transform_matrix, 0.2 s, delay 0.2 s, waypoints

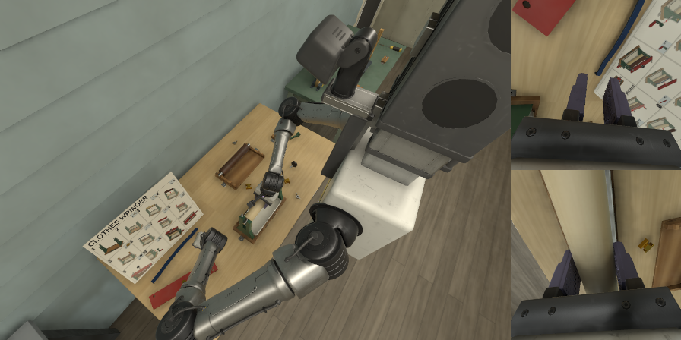R 300 -6 163, 14 11 -98, 99 -10 13, 44. L 414 299 159, 41 8 -91, 89 18 42, 24. Base. Camera 120 449 1203, 24 -48 -85, -86 -51 4
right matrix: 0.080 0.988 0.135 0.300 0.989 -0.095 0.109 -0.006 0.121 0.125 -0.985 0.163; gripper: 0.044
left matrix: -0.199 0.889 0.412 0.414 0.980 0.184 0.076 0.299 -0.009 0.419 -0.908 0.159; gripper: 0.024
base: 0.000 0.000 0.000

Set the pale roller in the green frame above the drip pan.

right matrix: 0.079 0.986 0.145 0.300 0.984 -0.100 0.148 -0.006 0.160 0.131 -0.978 0.113; gripper: 0.034
left matrix: -0.195 0.891 0.410 0.415 0.981 0.181 0.074 0.300 -0.009 0.417 -0.909 0.159
